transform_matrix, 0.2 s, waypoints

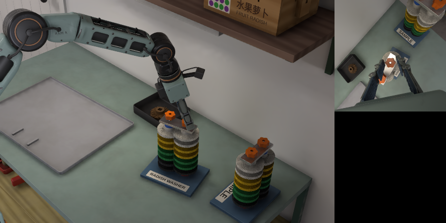R 690 -166 240, 30 -10 -95, -49 -87 -7, 41. Base. Camera -165 -939 1116, 57 57 -59, 71 -70 0
matrix: 0.816 -0.493 0.302 0.690 -0.488 -0.867 -0.098 -0.166 0.311 -0.067 -0.948 0.240; gripper: 0.041
base: 0.000 0.000 0.000

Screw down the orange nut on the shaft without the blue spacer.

matrix: 0.939 -0.141 0.315 0.690 -0.139 -0.990 -0.029 -0.166 0.315 -0.017 -0.949 0.240
